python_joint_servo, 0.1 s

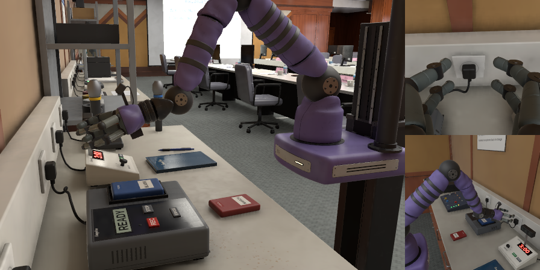R joints 5 42 11 113 7 -47 79, 749 29 180, 95 0 -31, 0 -100 0, 56, tips 18 -36 147, 18 36 146, -18 36 147, -18 -36 147. Torso joints 534. Camera 737 956 399, -29 -93 -24, -95 30 0
arm.servo_j([0.086, 0.729, 0.191, 1.967, 0.126, -0.815, 1.384])
arm.gripper.move(0.056)
arm.move_thumb(0.018, -0.036, 0.147)
arm.move_index(0.018, 0.036, 0.146)
arm.move_middle(-0.018, 0.036, 0.147)
arm.move_ring(-0.018, -0.036, 0.147)
torso.move(0.534)

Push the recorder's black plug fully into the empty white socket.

arm.servo_j([0.088, 0.731, 0.191, 1.959, 0.125, -0.810, 1.384])
arm.move_index(0.018, 0.037, 0.146)
arm.move_middle(-0.018, 0.036, 0.146)
